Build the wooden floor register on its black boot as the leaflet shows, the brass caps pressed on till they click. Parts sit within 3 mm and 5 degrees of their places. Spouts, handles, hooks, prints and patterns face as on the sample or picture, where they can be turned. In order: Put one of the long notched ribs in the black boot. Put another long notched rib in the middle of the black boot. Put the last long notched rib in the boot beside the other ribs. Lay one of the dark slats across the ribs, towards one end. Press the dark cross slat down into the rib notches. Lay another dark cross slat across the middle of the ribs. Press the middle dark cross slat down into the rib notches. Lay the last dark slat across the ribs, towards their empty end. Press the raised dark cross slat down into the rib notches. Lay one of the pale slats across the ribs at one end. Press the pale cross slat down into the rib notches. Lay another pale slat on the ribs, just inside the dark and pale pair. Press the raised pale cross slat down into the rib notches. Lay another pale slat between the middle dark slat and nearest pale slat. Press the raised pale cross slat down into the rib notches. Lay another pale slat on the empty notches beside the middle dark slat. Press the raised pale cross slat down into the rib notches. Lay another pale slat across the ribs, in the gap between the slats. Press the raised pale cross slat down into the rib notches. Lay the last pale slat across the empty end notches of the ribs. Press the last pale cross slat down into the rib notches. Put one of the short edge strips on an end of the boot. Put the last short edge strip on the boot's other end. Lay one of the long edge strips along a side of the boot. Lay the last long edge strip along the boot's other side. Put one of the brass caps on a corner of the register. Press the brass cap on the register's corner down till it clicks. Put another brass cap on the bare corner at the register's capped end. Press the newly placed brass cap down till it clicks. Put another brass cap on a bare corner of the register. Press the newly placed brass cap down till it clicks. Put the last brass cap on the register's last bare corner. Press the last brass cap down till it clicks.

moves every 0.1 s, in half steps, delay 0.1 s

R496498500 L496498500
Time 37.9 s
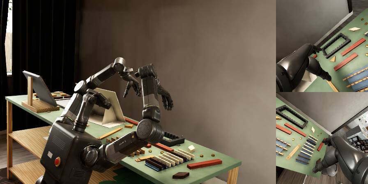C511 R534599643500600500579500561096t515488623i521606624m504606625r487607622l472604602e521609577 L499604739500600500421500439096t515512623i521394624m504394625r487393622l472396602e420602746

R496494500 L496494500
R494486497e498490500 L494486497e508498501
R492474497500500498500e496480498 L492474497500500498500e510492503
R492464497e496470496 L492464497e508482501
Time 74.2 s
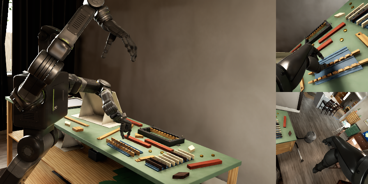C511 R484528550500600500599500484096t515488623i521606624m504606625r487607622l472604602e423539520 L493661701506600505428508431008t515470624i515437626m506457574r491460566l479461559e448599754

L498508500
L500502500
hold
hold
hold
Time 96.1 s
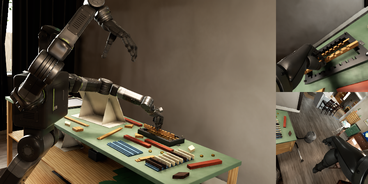C511 R484528550500600500599500484096t515488623i521606624m504606625r487607622l472604602e423539520 L547662757504600506431507428000t515461625i516445626m507456569r490459561l479460555e452595752

L496496498504502502500
L496496500504502502500
L496496500
L496500500502502502500
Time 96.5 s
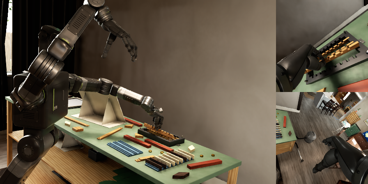C511 R484528550500600500599500484096t515488623i521606624m504606625r487607622l472604602e423539520 L546662757503600508429508430000t515461624i516445626m507456569r490459561l479460555e452595752

L496502498
L496502498
hold
hold
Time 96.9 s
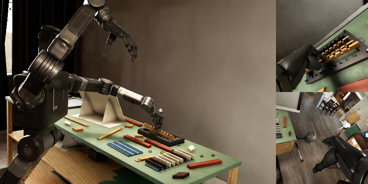C511 R484528550500600500599500484096t515488623i521606624m504606625r487607622l472604602e423539520 L546662757502600508429507430000t515461624i516445626m507456569r490459561l479460555e452595752

hold
hold
L498498500502498500500
L498498500502498498500
hold
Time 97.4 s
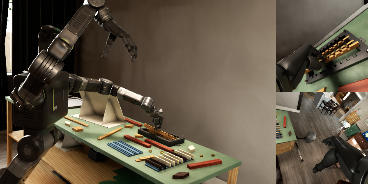C511 R484528550500600500599500484096t515488623i521606624m504606625r487607622l472604602e423539520 L546663757502600509430508430000t515461624i516445626m507456569r490459561l479460555e452595752

L498498500500498498500
hold
hold
hold
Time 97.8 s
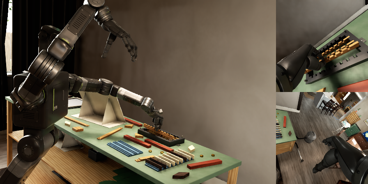C511 R484528550500600500599500484096t515488623i521606624m504606625r487607622l472604602e423539520 L546663758503600509430509429000t515461624i516445626m507456569r490459561l479460555e452596752

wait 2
L496500498
L496504498
L496506498
L498506498
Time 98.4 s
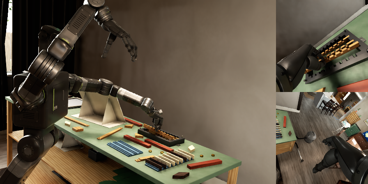C511 R484528550500600500599500484096t515488623i521606624m504606625r487607622l472604602e423539520 L546664757503600509430509429000t515461624i516445626m507456569r490459561l479460555e452596752

L500504496500500498500
L503500494
L500500496498500498500
L498502498496500496500
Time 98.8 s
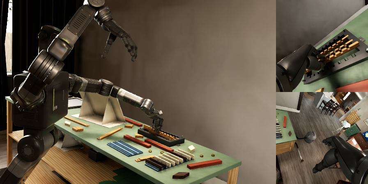C511 R484528550500600500599500484096t515488623i521606624m504606625r487607622l472604602e423539520 L547665757504600509430509429000t515461624i516445626m507456569r490459561l479460555e453597751

L496506502496500496500
L496508502496500496500
L496512502
L496512502
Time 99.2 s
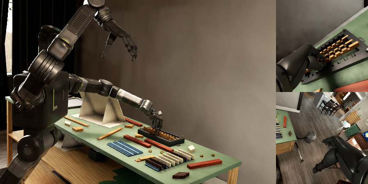C511 R484528550500600500599500484096t515488623i521606624m504606625r487607622l472604602e423539520 L546668757506600507431509429000t515461624i516445626m507456569r490459561l479460555e451597752

L496512500
L496512500
hold
hold
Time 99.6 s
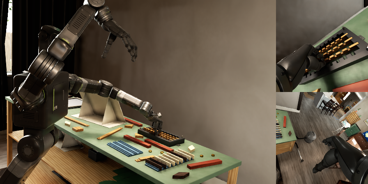C511 R484528550500600500599500484096t515488623i521606624m504606625r487607622l472604602e423539520 L546670757506600507430509429000t515461624i516445626m507456569r490459561l479460555e452598752

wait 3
L498498500t500498499i500503499
Lt499500500i500500501
Lt500501500i500499500
Lt500501500i500498500
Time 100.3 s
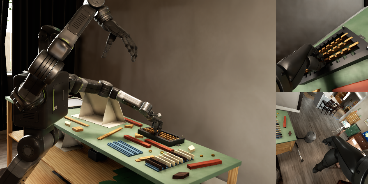C511 R484528550500600500599500484096t515488623i521606624m504606625r487607622l472604602e423539520 L546670757506600507431509429000t515462625i516444626m507456568r490459561l479460555e452599751

Lt500502500i500498499
Lt500503500i499497500
L498496498t500506500i499495500m500500502r500500502l500500502
Lt500504500i499496500
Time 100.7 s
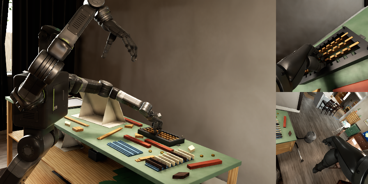C511 R484528550500600500599500484096t515488623i521606624m504606625r487607622l472604602e423539520 L546671758506600507431509429000t515464624i516442626m507456569r490459561l479460555e452599751

Lt500504500m500500502
Lt500504500i500499500m500500502r500500502l500500502
Lt499505501m500500502r500500502
Lt499505501m500500502r500500502
Lt499505501m499500502
Lr500501501l501501501
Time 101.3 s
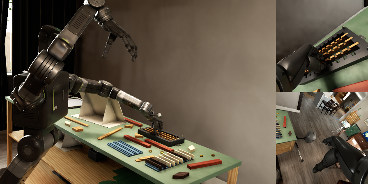C511 R484528550500600500599500484096t515488623i521606624m504606625r487607622l472604602e423539520 L546670757506600507431509429003t515466624i516439626m506456573r490459565l478460559e452599751

Lt499506501r500501501
L496490498t499508501i500498500m500500501
L496480498t499509501
L496466498t499510502
L496456498t499508501
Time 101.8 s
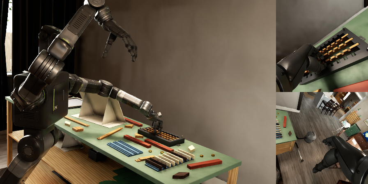C511 R484528550500600500599500484096t515488623i521606624m504606625r487607622l472604602e423539520 L546667757506600507430509429011t515472625i516437626m506456574r490460566l479461560e451597752

L498450498t499502501
L498444498t500496500
L498444500t501495499
L498450500t501495499e495478507
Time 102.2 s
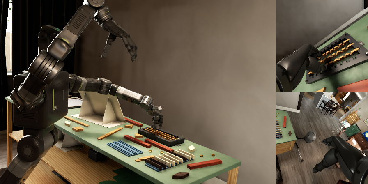C511 R484528550500600500599500484096t515488623i521606624m504606625r487607622l472604602e423539520 L546658757506600507431509429012t514473625i516437626m506456574r490460566l479461560e450595754

L498464498
Lt500499500
hold
hold
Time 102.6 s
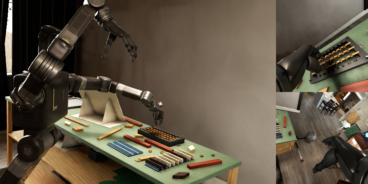C511 R484528550500600500599500484096t515488623i521606624m504606625r487607622l472604602e423539520 L546653757506600507431509429008t515470625i516437626m506456574r490460566l479461560e449592755

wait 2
B500500497
B500501487
B501503473
B502505459
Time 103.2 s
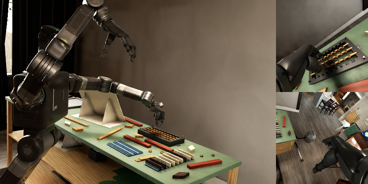C511 R481528547500600500598500481096t515488623i521606624m504606625r487607622l472604602e419539519 L550653752507600506428509431008t515470625i516437626m506456574r490460566l479461560e454592753

B503507446
B504508436
B504509428
B505509423
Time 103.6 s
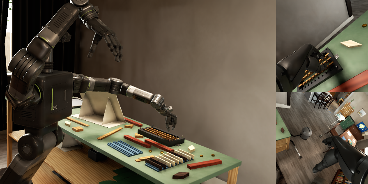C511 R467528536500600500593500464096t515488623i521606624m504606625r487607622l472604602e401539519 L570653726508600505417509445008t515470625i516437626m506456574r490460566l479461560e475592743

L498496500 B505509420
B505509422
B504509425
B504508432
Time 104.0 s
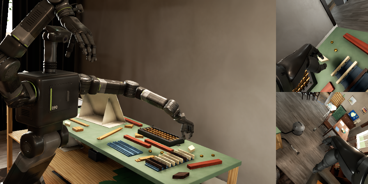C511 R446528524500600500583500444096t515488623i521606624m504606625r487607622l472604602e378539523 L589653687508600503407509464008t515470625i516437626m506456574r490460566l479461560e500592725

B503507440
B503506452
B502504464
B501502479
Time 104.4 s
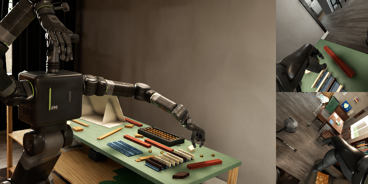C511 R431528520500600500574500433096t515488623i521606624m504606625r487607622l472604602e363539528 L596653660509600502403509478008t515470625i516437626m506456574r490460566l479461560e514592710

hold
hold
hold
hold
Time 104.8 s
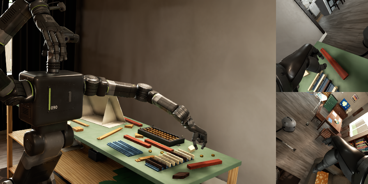C511 R429528520500600500573500432096t515488623i521606624m504606625r487607622l472604602e362539528 L596653657509600502403509479008t515470625i516437626m506456574r490460566l479461560e515592709

hold
hold
hold
hold
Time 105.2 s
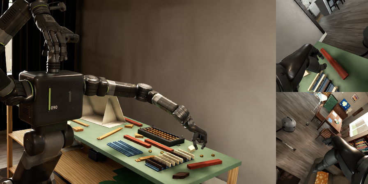C511 R429528519500600500573500432096t515488623i521606624m504606625r487607622l472604602e362539528 L597653657509600502403509479008t515470625i516437626m506456574r490460566l479461560e515592709

L489496505500496500500
L481496512500490500500
L471496521500482500500
L463496526500476500500
L454496531498472500500
